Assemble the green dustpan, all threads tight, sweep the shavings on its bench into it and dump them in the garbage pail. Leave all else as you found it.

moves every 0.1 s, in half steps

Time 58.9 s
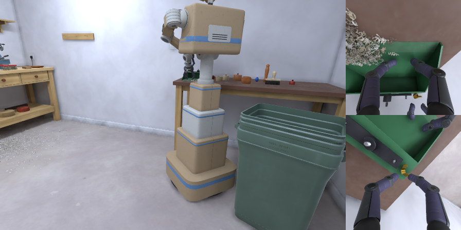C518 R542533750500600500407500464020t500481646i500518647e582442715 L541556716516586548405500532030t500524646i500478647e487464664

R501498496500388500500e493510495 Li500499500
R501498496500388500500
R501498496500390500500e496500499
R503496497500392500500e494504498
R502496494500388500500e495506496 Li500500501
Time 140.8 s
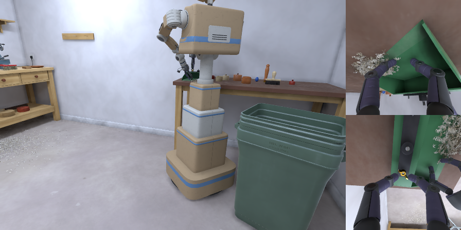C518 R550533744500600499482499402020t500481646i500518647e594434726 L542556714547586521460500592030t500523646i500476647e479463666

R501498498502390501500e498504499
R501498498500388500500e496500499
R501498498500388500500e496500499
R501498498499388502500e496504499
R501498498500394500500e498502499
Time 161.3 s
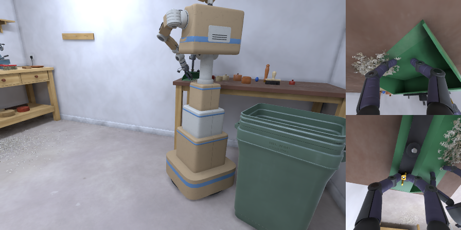C518 R550538745500600500476500403008t500488646i500513646e597446728 L542556714547586520460500592030t500524646i500478647e480462666

R499500497500614500500e494502498
R499500497498614499500e495504496 Li500499501
R499500497498614499500e492508497
R499500497500612500500e496506499
R501500498500612500500e498502499
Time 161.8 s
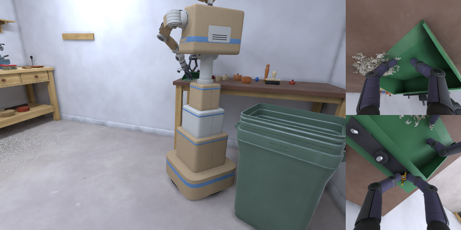C518 R550538745500600500404500474008t500488646i500513646e596447728 L542556714547586521460500592030t500524646i500478647e479462666

R501500498500612500500e496500499
R501500498500612500500e496502499 Lt500500501i500498501
R499500497500614500500e497502497
R501500498500612500500e496502499
R501500498500612500500e496502499 Lt500499500
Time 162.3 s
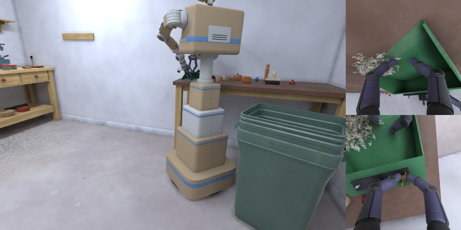C518 R550538745500600500429500570008t500488646i500513646e596447728 L542556714547586521460499592029t500524647i500477647e479462666

R501500496500604500500 Lt500500499
R501500496500566500500 Li500498501
R501500496500524500500
Lt500499501
Li500497502
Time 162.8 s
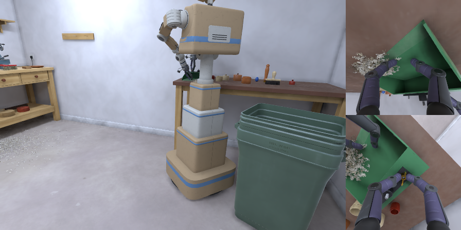C518 R550538745500600500472500596008t500488646i500513646e597448728 L543556714547586521460500592030t500524646i500478646e480462666

hold
hold
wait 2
R501498498500498500500t500507497i500490496
R499494497500492500500t500502499i500498499 Lt500501500
R499486497500476500500t500498500i500501500
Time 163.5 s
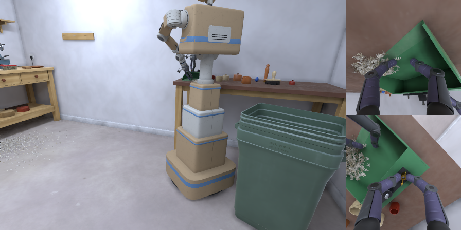C518 R550538745500600499470500595009t500487646i500513646e596448728 L542556714547586521460499592029t500523646i500477647e480462666

R499480497500454500500t500497500i500503500
R501476498502424501500t500496500i500504500
R501480496502400501500t500495500i500503500
R501486496500388500500i500502500
R501494498500388500500e489474494
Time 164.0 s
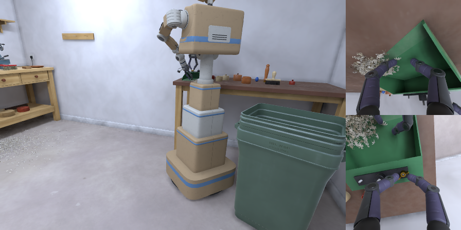C518 R550534745500600500413500550019t500482646i500517646e597442728 L543556714547586521460500592029t500524646i500478646e480462666

R501496498500386500500i500501500
R501496498500386500500 Li500496501
R501498498500386500500
R501498496500388500500 Li500496502
R500496496500386500500e494492498
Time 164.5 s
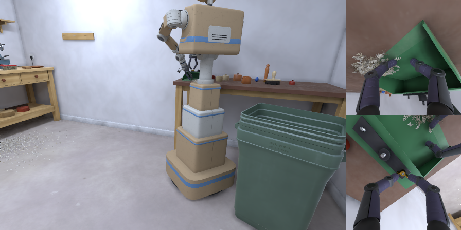C518 R550534745500600500415500448020t500481646i500518646e595436727 L543556714547586521460499592030t500523646i500477646e479462666

R499498497500390500500
R501498498502386501500e498500499
R501496498502388501500e498506499
R501498498500386500500
R501498498500388500500e496500499 Li500496502
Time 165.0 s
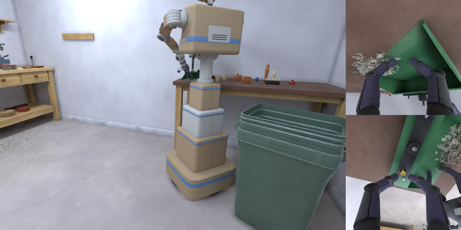C518 R550534745500600500504500400020t500481646i500518646e594435726 L543556714547586521460500592029t500524646i500477646e480462666

R501498496500388500500e501506503
R501498496500390500500e496506499 Lt500500501
R499496497500386500500e496502499
R499498497502386501500e496502499 Li500496502
R501496498501386503500e500498500
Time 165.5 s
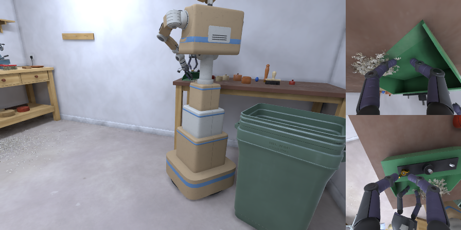C518 R550534745500600500589500454020t500481646i500518646e594435726 L542556714547586521460500592029t500523646i500477647e479462666

R501498496500386500500e496502499
R501498498500388500500e494506498
R500498500500386500500i500501501e499506502 Lt500501500
R500498500502388501500e498502499
R500498500502394501500e496504499
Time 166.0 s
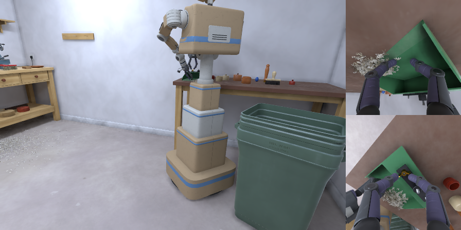C518 R550534745500600500583500556021t500481646i500519647e594435726 L543556714547586521460500592029t500523646i500477647e479462666

R501498498500434500500
Ri500499500
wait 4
R500498496 Li500495502
Lt500501501
hold
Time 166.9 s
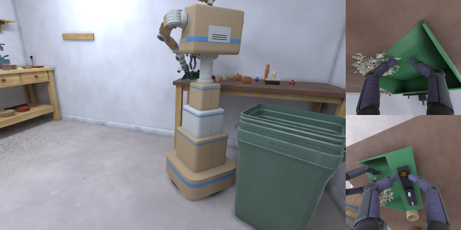C518 R550534745500600500564500577022t500481646i500520647e594435726 L543556714547586521460500592029t500523646i500477647e480462666

Ri500498499
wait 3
Ri500497499
hold
Lt500502500
hold
hold
Ri500496499
hold
Lt500502501
hold
hold
Ri500495499
Rt500503500i500497499
R499502497500520500500t500504500i500499500
R499506497500546500500t500504500i500499500
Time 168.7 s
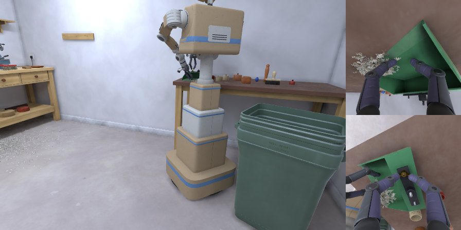C518 R550534745500600500572500570019t500484646i500520646e594436727 L543556714547586521460500592030t500524646i500477646e480462666

R501512496500558500500t500504500i500499500
R502516494500560500500t500504500i500500501
R502520494497564501500t500504500i500502501
R505526493497566501500t500503499i500496500 Li500494502
R505528493497550501500t500506497i500490498 Lt500501501
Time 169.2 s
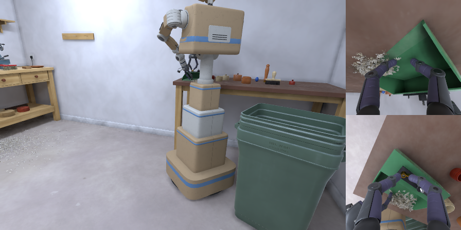C518 R550535746500600501598500519015t500487646i500519643e595440727 L543556714547586521460500592030t500524646i500477646e480462666

R503526492497530501500t500509495i500485497
R500524489497548501500i500487499
R493520489497584501500
R489518490499604504500t500501500i500491501
R488518491499610504500
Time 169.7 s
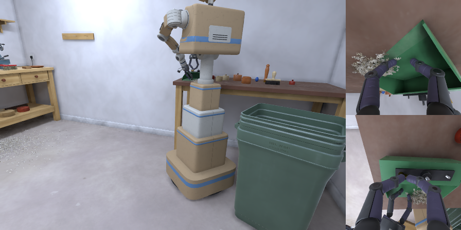C518 R552536745501600500589499454002t500496642i500514641e596444728 L543556714546586521460499591029t500523646i500477646e480462666

R489520496500610504500e502520501
R488520498501612503500e496512499
R489518500501612503500i500491501e498512499
R490518503501612503500e500512500
R492520504504610501500e497514501
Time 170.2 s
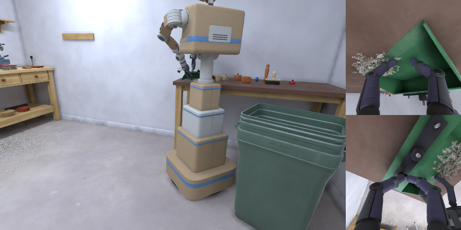C518 R551536744500600498506498400002t500496642i500514641e596445728 L543556714546586521460499591029t500524646i500478646e480462666

R492518505504610501500e498508499 Li500493502
R499514504503612499500t500501500i500492499e499508497
R501508498500610500500i500492498e498506499
R501508496500612500500t500498503i500491498e498510499
R503508497500610500500e499508502
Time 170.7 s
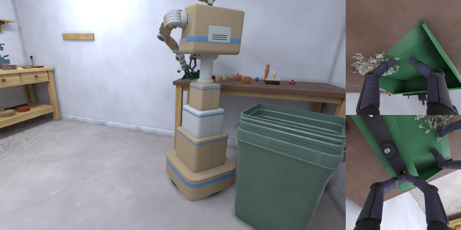C518 R550537745499600500417499444000t500499640i500511644e596446728 L542556714547586521460499591029t500523646i500477646e480462666

R503508497501610498500t500499502i500491497e497508497 Lt500503500
R503508497499578497500t500500502i500490497e495510496
Rt500499502i500492497e497510497 Li500494503
R505510498500506500500t500489506i500500503
hold
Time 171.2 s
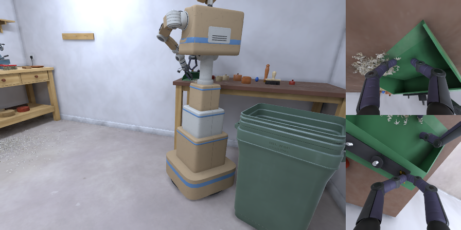C518 R550537745499600500401499485000t500499640i500512646e596446728 L543556714547586521460500592030t500524646i500478647e479463666

Ri500498502 Lt500501501
R501498498500500500500i500495500 L501498498500500500500
Ri500493500
Ri500493499 Lt500499500
Rt500497502i500495497 Li500495501
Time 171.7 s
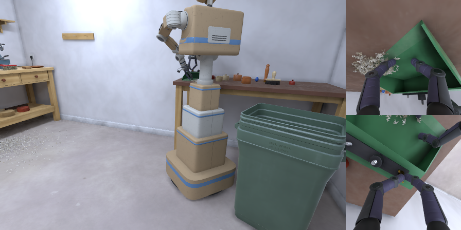C518 R549536745499600500401499485000t500495643i500508648e597446728 L542556714547586520460500592033t500525647i500475648e479462666

Rt500502500i500489494
Rt500506498i500484491 Li500496500
Rt500502500i500489495 Li500497500
Rt500497502i500496498 Li500498500
Rt500500501i500491496 Li500499500
Rt500504499i500485493
Rt500505498i500483492 Li500500499
hold
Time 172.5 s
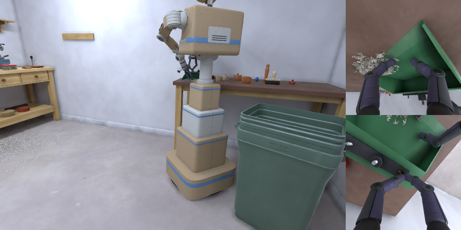C518 R550536745499600500401499485000t500496643i500507646e597446728 L543556714547586521460500592033t500524646i500474647e479462666

Li500501500
Rt500503500i500486494 Lt500499500i500502500
Rt500500501i500492496
Lt500499499i500503499
Ri500490496
Rt500501500i500489495
Rt500502500i500487494
Rt500503499i500486493 Li500501500
Rt500504499i500485493
Rt500505498i500484492 Lt500500501i500500501
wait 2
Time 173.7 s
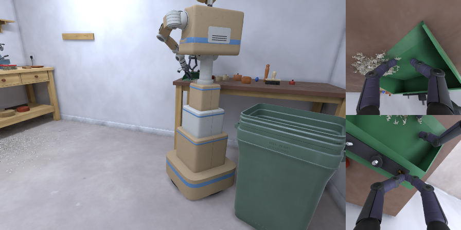C518 R550536745499600500401499485000t500496643i500508647e597446728 L543556714547586521460500592029t500523646i500477647e479462666

Li500499500
hold
Rt500504499
Rt500500501i500491496
Lt500501500
Ri500490496
Rt500502500i500488495
Ri500487494
Rt500503499i500486493
Rt500504498i500484492 Lt500501500
Rt500505498i500483492
hold
Rt500502500i500487494
Rt500500501i500492496
hold
Ri500490495
Rt500502500i500488495
Ri500487494
Rt500503499i500486493
Rt500504499i500485493
Rt500505498i500484492
R503500497t500501500i500489494 L501502498t500501501
R503496497t500492502i500501498 L501508498499500502500
R506490496501494498500t500485503i500510500e494484500 L501510498499500504500
R508484496501484498500t500485502i500512500e496478500 L500512496t500502501i500501500
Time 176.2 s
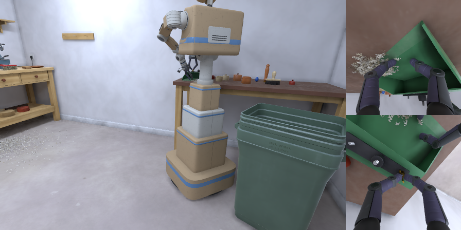C518 R550535745500600500402500482009t500486645i500511646e597444728 L543556714546586521460500592030t500523646i500476646e480462666

R508484496501456498500t500491501i500511501e496478499 L500514496
R503488497500422500500 L498514495499500502500
R503492499500400500500i500502500
R501496498500390500500
R501498498500386500500t500501500i500499500 Lt500503501
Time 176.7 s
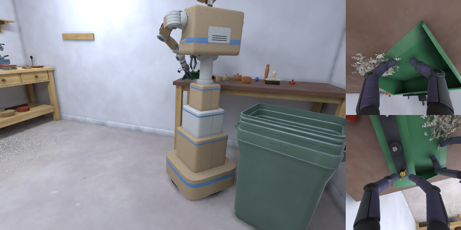C518 R551533745500600500447500415022t500480646i500519646e596438728 L543556714546586521460499592030t500523646i500476646e480462666

R501498496500384500500 Li500502501
R501496496500386500500
R501496498500386500500e496496499
R501498498500384500500
R501498498500384500500e498502499
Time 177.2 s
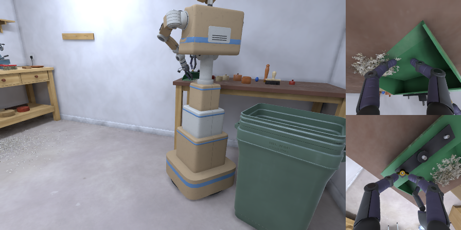C518 R551533745500600500550500414021t500481646i500518646e595435727 L543556714546586521460499592030t500524646i500477646e480462666

R501498498500384500500e498504499
R501498498500386500500e496502499 Li500501502
R501496498500384500500e496500499 Lt500502502
R501498498500388500500e498500499
R501498498500418500500e498504499
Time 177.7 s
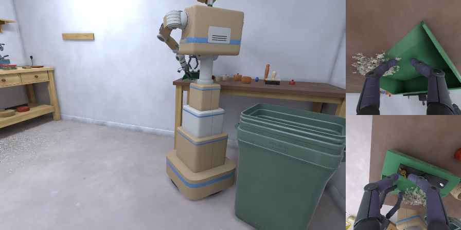C518 R551533744501600500600499500021t500481646i500518646e595435726 L543556714546586521460500592029t500523647i500477647e480462666

R501498498500452500500
R502496501500478500500
hold
R501498498 Lt500503500
Li500501500
hold
hold
Li500500501
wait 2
R503498499
hold
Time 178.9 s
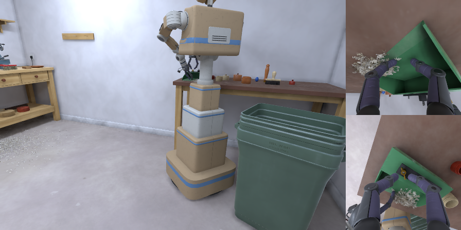C518 R551533745501600500599499515021t500481646i500518646e595435726 L543556714546586520460500592030t500524646i500477646e480463666

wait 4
Li500499501
Rt500504500i500496500 Lt500502501
R500508500 Lt500502502
R499520502t500504500i500495500
R500522500t500504500i500495500 Lt500502502
R502514501t500504500i500495500
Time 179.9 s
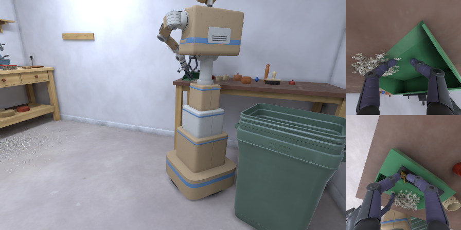C518 R551537745501600500599499515011t500486646i500514646e594438726 L543556714546586521460499592030t500523646i500476647e480463666

R502506501t500504500i500498500 Li500500501
R501502498502506501500t500503499i500495498 Lt500503501
R501502498502544501500t500507497i500489495 Li500501501
R503502499499588502500t500510495i500483492
R503500499499610502500 Lt500504501
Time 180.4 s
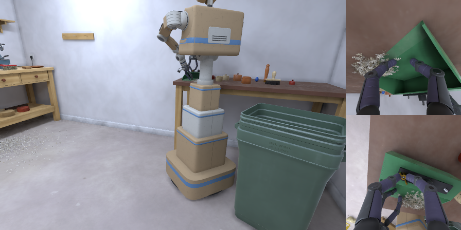C518 R551538745500600500599500483008t500488646i500513646e595440727 L543556714546586521460499592030t500523646i500477647e480463666

R501500498500616500500
R500500496500618500500i500485494
R501500498500618500500
R501500498500620500500e497520501
R501500498500616500500e496506499 Lt500503501
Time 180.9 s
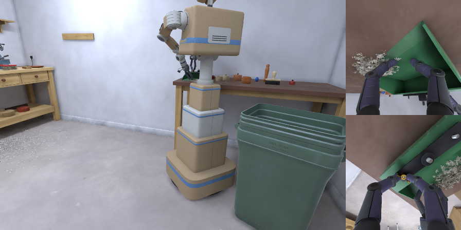C518 R551538745500600500531500405009t500487646i500513646e597446728 L543556714546586521460499592030t500523646i500477647e480462666

R501500498500616500500e496504499
R501500498500618500500e494504500
R501500498500620500500e497502497
R501500498500620500500e496504499
R501500498500624500500e496504499
